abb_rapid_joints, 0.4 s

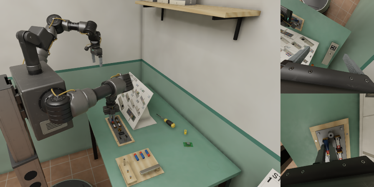R joints 90 -8 -116 86 -64 1 -72, 465 28 23, 0 0 -100, 97 -24 0, 13. L joints 138 31 -134 93 -74 39 141, 538 335 364, 0 0 -100, 0 100 0, 110. Torso joints 742. Base. Camera -83 -1002 874, 54 69 -48, 79 -62 1
T_ROB_R: MoveAbsJ [89.6,-7.6,-116.2,85.5,-63.9,1.3,-72.5], vmax, fine, tool0;
T_ROB_R: g_MoveTo 12.7;
T_ROB_L: MoveAbsJ [138.1,31.3,-133.6,92.6,-74.4,38.9,140.9], vmax, fine, tool0;
T_ROB_L: g_MoveTo 110.0;
Set_torso [742.0];
Set_base [0.0,0.0,0.0];

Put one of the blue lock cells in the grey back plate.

T_ROB_R: MoveAbsJ [89.6,-7.7,-116.2,85.0,-64.1,2.1,-72.8], vmax, fine, tool0;
T_ROB_R: g_MoveTo 25.1;
T_ROB_L: MoveAbsJ [138.1,31.3,-133.6,92.6,-74.4,38.8,140.9], vmax, fine, tool0;
